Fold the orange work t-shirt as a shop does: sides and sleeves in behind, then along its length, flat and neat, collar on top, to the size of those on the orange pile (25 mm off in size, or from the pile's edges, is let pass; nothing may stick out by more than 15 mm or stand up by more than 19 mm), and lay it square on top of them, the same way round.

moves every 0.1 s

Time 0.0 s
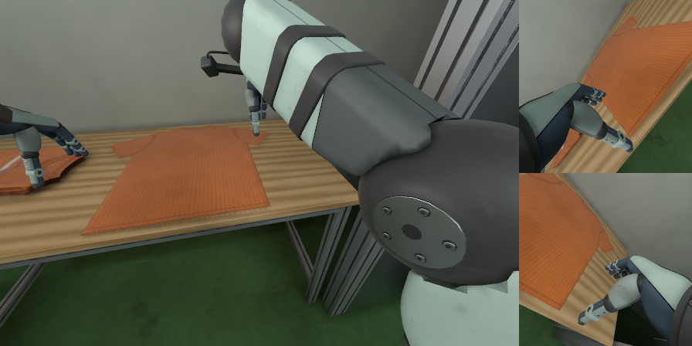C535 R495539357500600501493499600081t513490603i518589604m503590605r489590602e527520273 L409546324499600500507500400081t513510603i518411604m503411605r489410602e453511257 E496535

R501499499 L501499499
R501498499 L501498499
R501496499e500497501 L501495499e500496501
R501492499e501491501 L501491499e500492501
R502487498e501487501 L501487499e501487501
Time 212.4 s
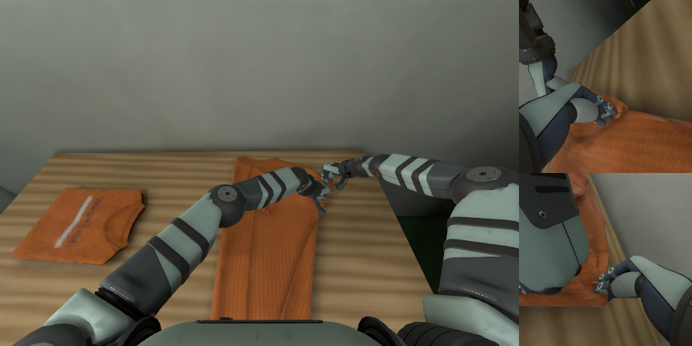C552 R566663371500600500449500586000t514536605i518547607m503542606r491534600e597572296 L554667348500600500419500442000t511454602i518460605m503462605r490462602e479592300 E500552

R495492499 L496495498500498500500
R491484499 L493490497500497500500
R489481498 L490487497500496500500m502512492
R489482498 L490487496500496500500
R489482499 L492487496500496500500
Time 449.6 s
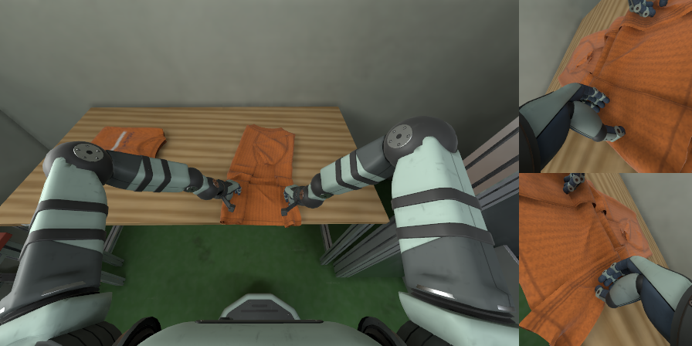C552 R527667345502600495471506596009t513534601i518553604m503558604r489556602e562555308 L471668351498600496453496412050t512491604i518430606m503428606r489430602e419567305 E500552

R499483496503499501500t500494503m500499501r500496500 L499482493505501498500i500501500m501500500e485494493
R499486492505498502500t500489503i500504501m500501501r500503500 L499486489506501497500m500502499e485497493
R499491487506497502500t500488502i500507501m500505501r500508500 L500491485506501496500m500503499
R499495481506497502500t499487501i500510501m500508500r500511500 L499495480507501496500
R499497485505498502500r500509500 L499497485505501497500
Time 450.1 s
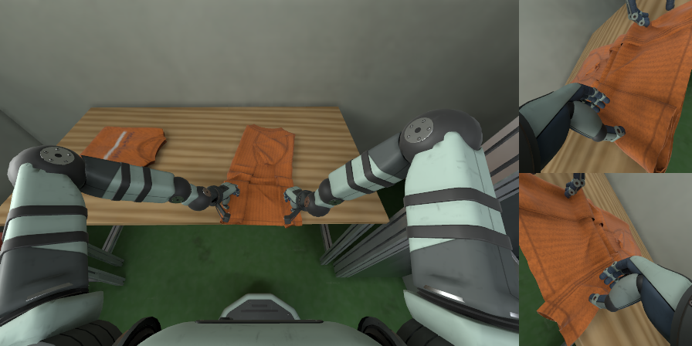C552 R527661339498600504467495594034t512517605i518563605m503563605r489563602e566551306 L471662344505600508452510413048t512491604i518430606m503430605r489430602e410565301 E500552

Rt500495500m500504500r500505500 L500499493
hold
hold
hold
R500499498 L500499498
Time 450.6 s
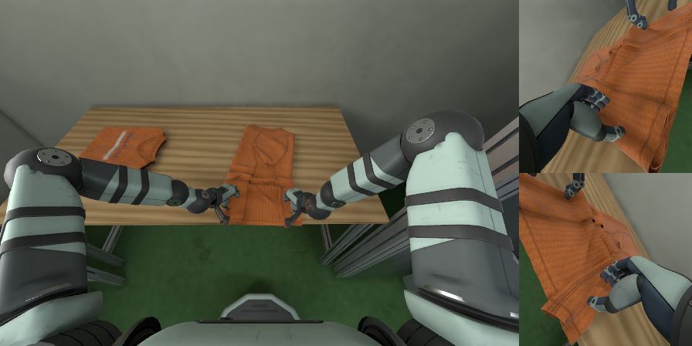C552 R526661339498600505466494594039t513514604i518565605m503565605r489566602e567551306 L471662343505599509451510413048t512491604i518430606m503430605r489430602e409566300 E500552

R500498494501500500500 L500498493502500499500
R499498489503499501500 L499496488503500498500
R499498484504498501500 L498496484504501498500
R499498482505498502500 L499497481505501497500
R499499482506497502500 L499499480506501496500
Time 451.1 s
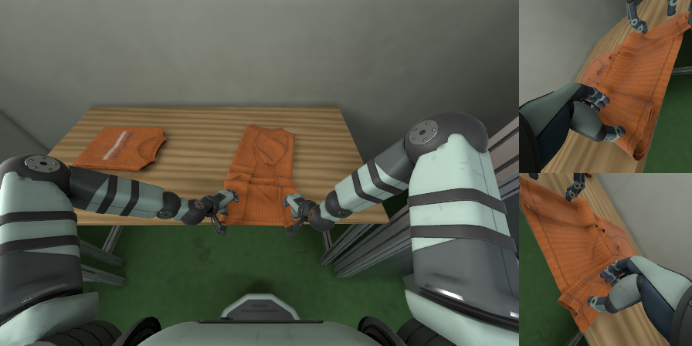C552 R526660333495599512464487592039t513514604i518565605m503565605r489566602e569552306 L471660336510598516451518415048t512491604i518430606m503430605r489430602e404567297 E500552

R499500482506497502500 L499500481507501496500
R499501484506498502500 L500500483507501496500
R499502486506498503500 L500502485507500496500
R499504487506498503500 L500505486507500495500
R500505489506499503500 L499507488507500495500
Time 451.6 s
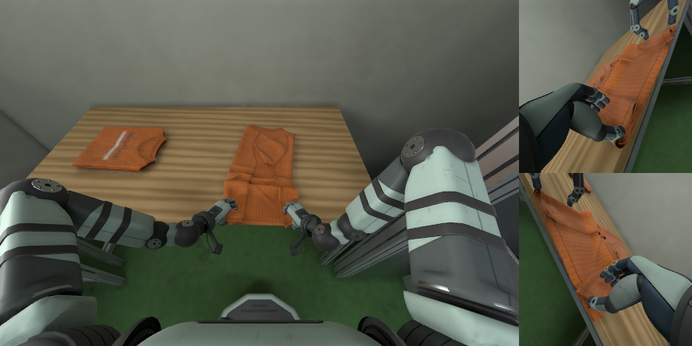C552 R525661326490597522461476589039t513514604i518565605m503565605r489566602e573560308 L471662328517594528452533419048t512491604i518430606m503430605r489430602e397578293 E500552

R500506491505499503500 L499509490507500496500
R500506493505499502500 L499509492507500496500
R501505495505499502500 L499508494506500497500
R501504496504499501500 L499507496505499498500
R500502498
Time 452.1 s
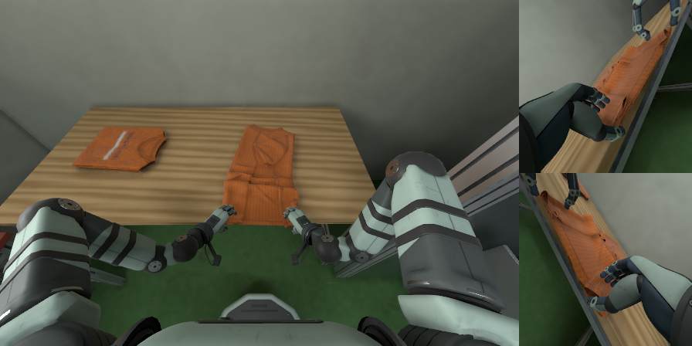C552 R525664323487595529461468586039t513514604i518565605m503565605r489566602e574575309 L470666326521590538454543422048t512491604i518430606m503430605r489430602e397591290 E500552

L501501499501500499500
hold
hold
hold
hold
R501502498501500501500 L500501499
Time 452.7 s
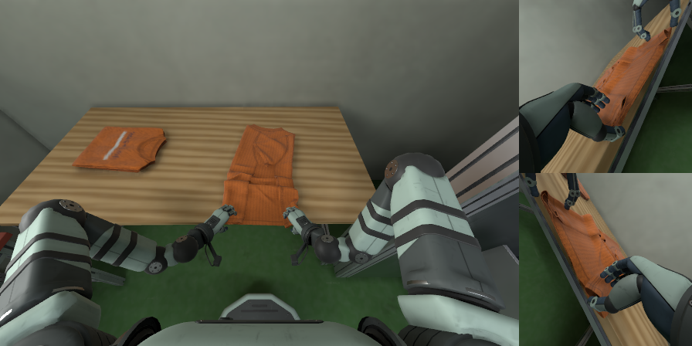C552 R525664323487595529461468586039t513514604i518565605m503565605r489566602e574576309 L470666326522590538455544423048t512491604i518430606m503430605r489430602e397592290 E500552

R500505498502500502500 L500503499
R500507498503500502500e506524495 L500505499
R499508498504501501500e509527494 L501506499
R499508498505501502500e508529493 L501506499
R499507499505501502500e506527492 L500506498
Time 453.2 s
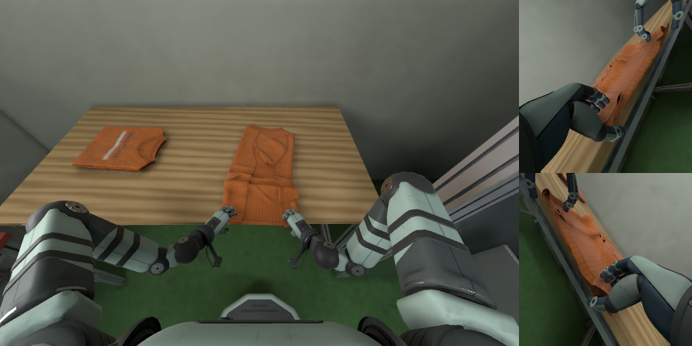C552 R524668323484592536463461584039t513514604i518565605m503565605r489566602e577588306 L470669326522590538455544422048t512491604i518430606m503430605r489430602e398593290 E500552

R500505499505501502500e510521492 L500506499
R499503499504500502500e510517491 L500505499
R500502502e509508493 L500504499
R499501503501500500500e507502496 L501504499
R499500503e505499498
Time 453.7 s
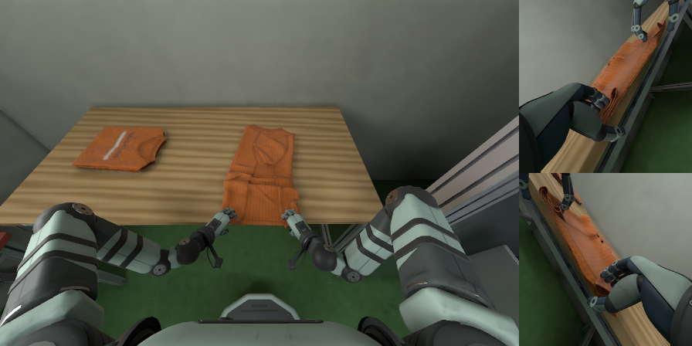C552 R524670325483590540464456582039t513514604i518565605m503565605r489566602e582596303 L470672326522590538455544422048t512491604i518430606m503430605r489430602e399596290 E500552

R499500502e504498499 L500501499
R500499501e503498499
hold
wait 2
Rt500504500i500497500m500497500r500497500
Rt500505500i500495500m500495500r500495500e503501498
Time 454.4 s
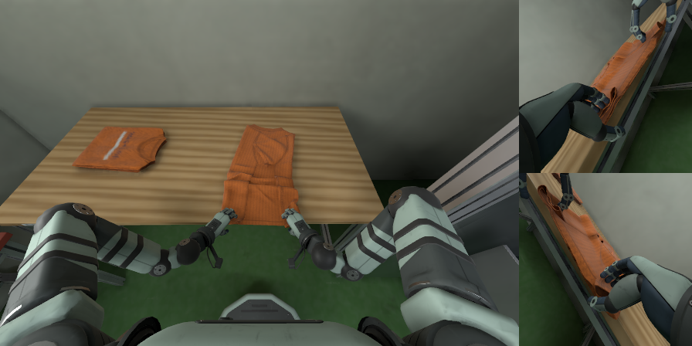C552 R524670326483590540464456582039t513514604i518565605m503565605r489566602e583595302 L470673326522590538455544423048t512491604i518430606m503430605r489430602e399596290 E500552

R500499499t500505500i500495500m500495500
Rt500505500i500495500m500495500r500495500
Rt500504500i500496500m500495500r500495500
Rt500506499m500498500r500495500
Rt502521493i500488497m500494498r500494500
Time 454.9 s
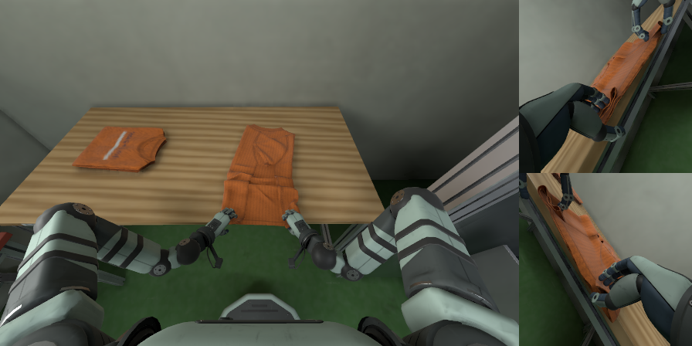C552 R524670326482590540464456582023t513522604i518557605m503557605r489557602e584596302 L470672326522590538455544423048t512491604i518430606m503430605r489430602e399596290 E500552

Rt504533485i499480493m500490496r500494500
Rt503524489i499485494e504500498
Rt501508497i500493498m500496499r500496500
R501499499t500501500i500496499m500500501r500497500e507501496
R501498500t500498502i500497500r500497500e510501494
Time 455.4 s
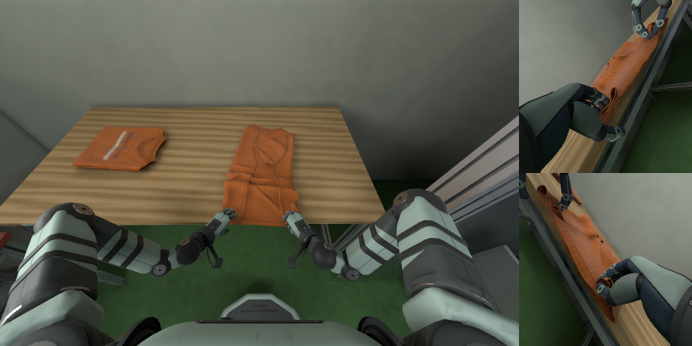C552 R524669326482590540464456582000t514538600i517549604m503550603r489550602e586596300 L470672326522590538455544423048t512491604i518430606m503430605r489430602e399596290 E500552

R501497500t499496502i500498500m500500501r500497500e508500495
R500497499t499495502m500500501r500497500e506499497
R500497499t500495502i500500501e505499497
R500497499t500496502
Rt500496502i500501501r500499500
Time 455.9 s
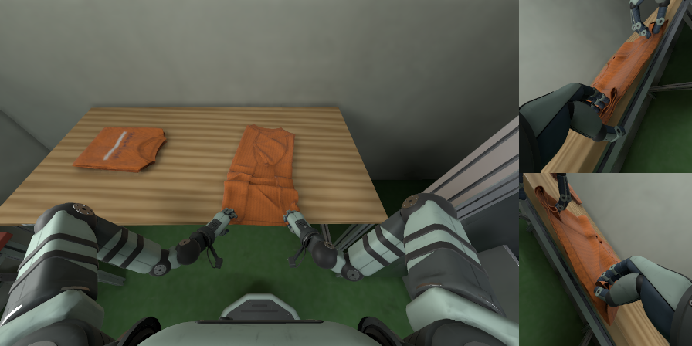C552 R524669326482590540464456582006t513532603i517549605m503550604r489547602e589596298 L470673326522590538455544423048t512491604i518430606m503430605r489430602e399596290 E500552

R500499499m500500501r500499500
R500499499t500494501i500505500m500504501r500509500
Rt500493501i500507500m500506501r500511500
hold
hold
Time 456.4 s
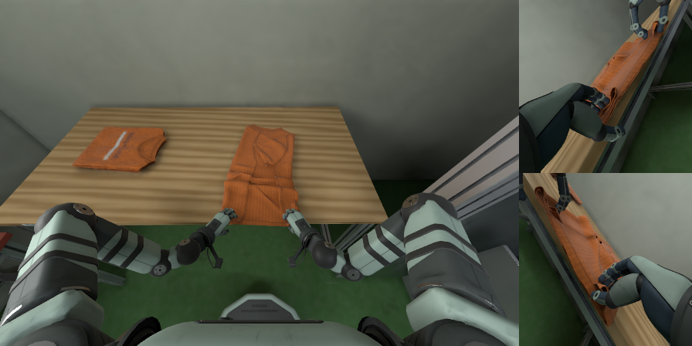C552 R524668326482590540464456582021t513523605i517556605m503556606r489557602e589596298 L470673326522590538455544423048t512491604i518430606m503430605r489430602e399596290 E500552

Rr500501500
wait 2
R500498499t500505500i500498500m500496500r500497500
R500498500t500507500i500495500m500494500r500495500
R500498500r500495500
R500497500t500506499i500495500m500494499r500495500
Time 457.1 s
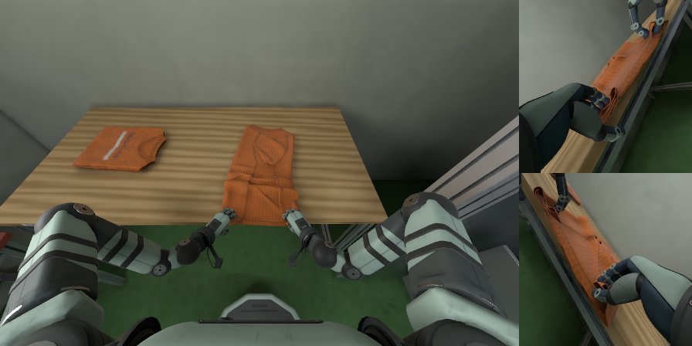C552 R524668327482590540464456582010t513529605i517552605m503551606r489552602e589596299 L470673326522590538455544423048t512491604i518430606m503430605r489430602e399596290 E500552

Rt500506500i500495500m500494500r500495500
R501498500i500495500m500495500r500495500
Rt500504500i500495500m500495500r500495500
Rt500506500i500495500m500494500r500494500
Rt500506499i500494499m500494499r500494500
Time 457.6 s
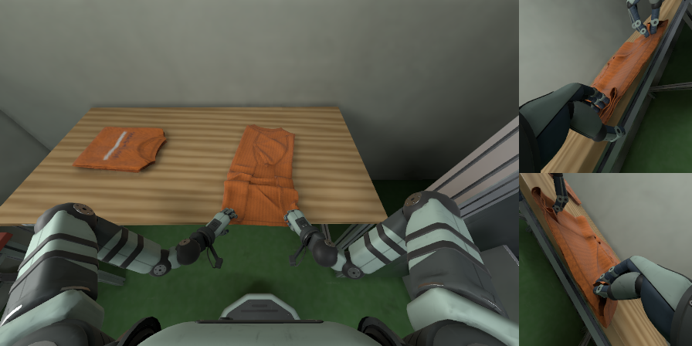C552 R524667327482590540464456582000t513533606i517546606m503544607r489544602e590595299 L470673326522590538455544423048t512491604i518430606m503430605r489430602e399596290 E500552

Rt500508499i500493499m500493499r500494500
Rt500504499i500493498r500495500
Ri500493498
Rt501524492i499489496m502493496
Rt504539481i498481491m502489493
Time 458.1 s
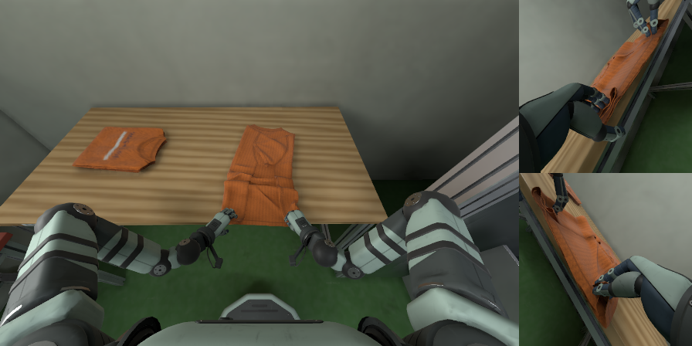C552 R524667327482590540464456582000t513532606i518544606m503541607r489538603e590595299 L470673326522590538455544423048t512491604i518430606m503430605r489430602e399596290 E500552

Rt507548470i497475486m502485490
hold
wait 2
R501497498499500502500
R502494499498500504500
R504491499498501505500
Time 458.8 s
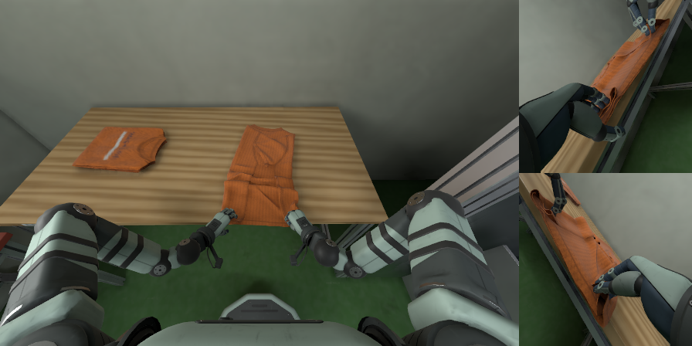C552 R525666327480590539465456583000t514535606i518544606m503542607r489538603e591593298 L470673326522590538455544423048t512491604i518430606m503430605r489430602e399596290 E500552

R504490499498501506500
R504489500497501507500
R504487500496501508500
R503486501496501509500
R502487501495501509500
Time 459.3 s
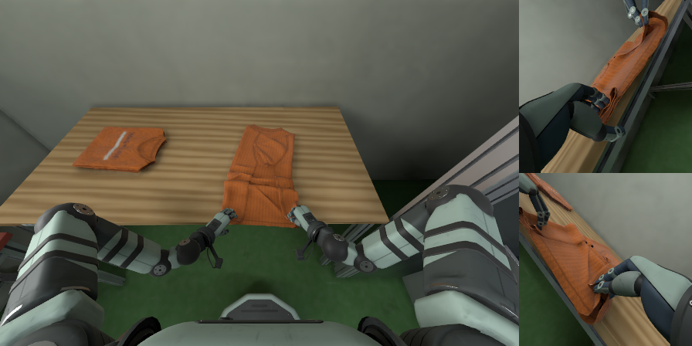C552 R526660327468589534473457586000t514535606i518544606m503541607r489538603e596585297 L470673326522590538455544423048t512491604i518430606m503430605r489430602e399596290 E500552

R503488501494501508500
R502487502494501508500
R502487502495501508500
R501489501495501508500
R501491501496501506500
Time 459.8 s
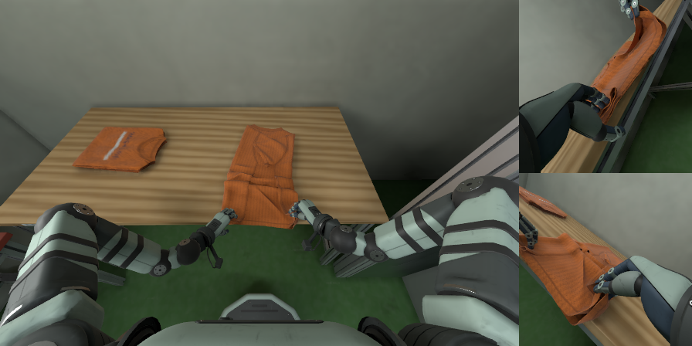C552 R527653328456586525480463591000t514536606i518545606m503542607r489538603e600575294 L470673326522590538455544423048t512491604i518430606m503430605r489430602e399596290 E500552

R501493501497501504500
R501496500498500503500
hold
hold
hold
